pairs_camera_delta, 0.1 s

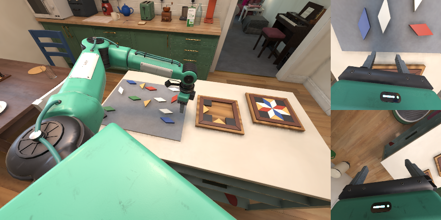R 610 204 180, 0 65 76, -79 -46 40, 110. L 100 -19 678, 1 65 76, 38 -71 60, 58. Base. Head 38 49. Camera 580, 0 -65 -76

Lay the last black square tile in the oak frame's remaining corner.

R: position x=+0 y=+0 z=+0 rotation rx=+0.0 ry=+0.1 rz=+0.0 | L: position x=-51 y=-6 z=+6 rotation rx=-0.3 ry=+1.1 rz=+1.7 | base forward=+0 left=+0 turn_left=+0.0 | head pan=-0.1 tilt=+0.0
